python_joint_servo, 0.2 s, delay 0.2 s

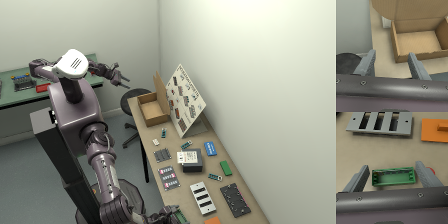R joints 54 99 -129 104 35 1 -101, 329 -494 898, 77 6 -64, 7 -100 0, 88. L joints 105 124 -124 125 -31 1 -116, 409 399 1049, 72 -26 -64, -34 -94 0, 61. Torso joints 846. Base. Camera 42 -898 2236, 31 59 -75, 89 -46 0
right.servo_j([0.936, 1.732, -2.253, 1.820, 0.604, 0.013, -1.768])
right.gripper.move(0.088)
left.servo_j([1.840, 2.161, -2.162, 2.190, -0.533, 0.015, -2.020])
left.gripper.move(0.061)
torso.move(0.846)
base.move(0.000, 0.000, 0.000)

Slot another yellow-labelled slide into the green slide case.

right.servo_j([0.940, 1.835, -2.130, 1.993, 0.467, -0.066, -1.818])
left.servo_j([1.841, 2.159, -2.163, 2.188, -0.533, 0.015, -2.019])
